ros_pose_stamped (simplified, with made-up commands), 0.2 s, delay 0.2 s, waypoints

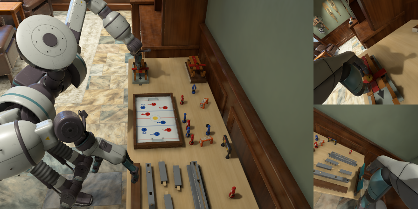R 542 -399 367, 0 0 -100, 100 0 0, 119, tips 21 -14 152, 30 130 154, 6 130 155. L 365 748 113, 0 0 -100, 23 -97 0, 32, tips 22 -32 153, 33 -84 155, 9 -85 155. Base. Camera 766 -932 1127, -12 77 -63, 99 16 2
right_pose: {position: {x: 0.5424, y: -0.3994, z: 0.3672}, orientation: {x: 0.707, y: 0.707, z: 0.000, w: 0.000}}
right_gripper: {position: 0.1190}
right_thumb: {thumb_x: 0.0213, thumb_y: -0.0136, thumb_z: 0.1519}
right_index: {index_x: 0.0299, index_y: 0.1296, index_z: 0.1536}
right_middle: {middle_x: 0.0058, middle_y: 0.1303, middle_z: 0.1545}
left_pose: {position: {x: 0.3648, y: 0.7483, z: 0.1127}, orientation: {x: 0.993, y: 0.118, z: 0.000, w: 0.001}}
left_gripper: {position: 0.0323}
left_thumb: {thumb_x: 0.0216, thumb_y: -0.0317, thumb_z: 0.1535}
left_index: {index_x: 0.0335, index_y: -0.0842, index_z: 0.1546}
left_middle: {middle_x: 0.0094, middle_y: -0.0846, middle_z: 0.1548}
base: {forward: 0.0000, left: 0.0000, turn_left: 0.000}

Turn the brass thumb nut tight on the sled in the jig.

right_pose: {position: {x: 0.5418, y: -0.3997, z: 0.3673}, orientation: {x: 0.707, y: 0.707, z: 0.000, w: 0.000}}
right_thumb: {thumb_x: 0.0212, thumb_y: -0.0135, thumb_z: 0.1519}
right_index: {index_x: 0.0300, index_y: 0.1295, index_z: 0.1536}
right_middle: {middle_x: 0.0057, middle_y: 0.1302, middle_z: 0.1545}
left_pose: {position: {x: 0.3773, y: 0.7512, z: 0.1123}, orientation: {x: 0.994, y: 0.112, z: -0.001, w: 0.000}}
left_gripper: {position: 0.0322}
left_thumb: {thumb_x: 0.0216, thumb_y: -0.0312, thumb_z: 0.1535}
left_index: {index_x: 0.0335, index_y: -0.0843, index_z: 0.1546}
left_middle: {middle_x: 0.0094, middle_y: -0.0846, middle_z: 0.1547}
base: {forward: 0.0007, left: 0.0006, turn_left: 0.001}
